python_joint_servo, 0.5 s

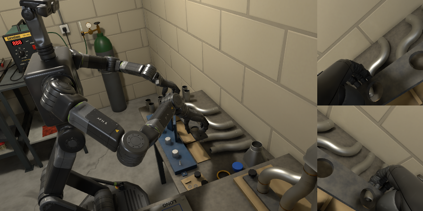R joints 50 43 -63 97 34 -67 53, 537 -211 136, 0 0 -100, 100 0 0, 52, tips 15 15 125, 21 81 126, 4 82 126, -13 82 122, -28 77 109. L joints 57 32 -72 95 29 -73 63, 536 115 137, 0 0 -100, -100 0 0, 52, tips 15 -15 125, 21 -81 126, 4 -81 126, -13 -82 122, -28 -77 109. Torso joints 367. Base. Camera 181 -1060 876, 19 82 -53, 94 -31 -13
right.servo_j([0.880, 0.756, -1.094, 1.701, 0.589, -1.164, 0.918])
right.gripper.move(0.052)
right.move_thumb(0.015, 0.015, 0.125)
right.move_index(0.021, 0.081, 0.126)
right.move_middle(0.004, 0.082, 0.126)
right.move_ring(-0.013, 0.082, 0.122)
right.move_little(-0.028, 0.077, 0.109)
left.servo_j([0.987, 0.552, -1.249, 1.664, 0.507, -1.277, 1.097])
left.gripper.move(0.052)
left.move_thumb(0.015, -0.015, 0.125)
left.move_index(0.021, -0.081, 0.126)
left.move_middle(0.004, -0.081, 0.126)
left.move_ring(-0.013, -0.082, 0.122)
left.move_little(-0.028, -0.077, 0.109)
torso.move(0.367)
base.move(0.000, 0.000, 0.000)

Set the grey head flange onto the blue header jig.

right.servo_j([0.864, 0.948, -1.043, 2.060, 0.646, -1.326, 1.023])
right.gripper.move(0.037)
right.move_thumb(0.018, 0.057, 0.110)
right.move_index(0.020, 0.057, 0.121)
right.move_middle(0.004, 0.067, 0.122)
right.move_ring(-0.013, 0.075, 0.121)
left.servo_j([1.001, 0.613, -1.225, 2.004, 0.526, -1.542, 1.223])
left.gripper.move(0.037)
left.move_thumb(0.019, -0.057, 0.110)
left.move_index(0.020, -0.057, 0.121)
left.move_middle(0.004, -0.067, 0.122)
left.move_ring(-0.012, -0.076, 0.121)
torso.move(0.368)
